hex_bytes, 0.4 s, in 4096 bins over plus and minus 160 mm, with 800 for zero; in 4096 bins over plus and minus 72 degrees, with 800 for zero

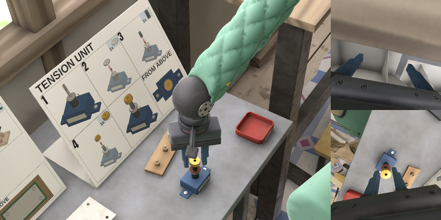R 15 1008 788, 0 100 0, -99 0 -14, 31. L -505 900 804, 0 100 0, 58 0 81, 110. Camera 1096, -4 73 69, 100 5 0

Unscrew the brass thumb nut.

7FC8088077FF804A73B6B803809802800800800000
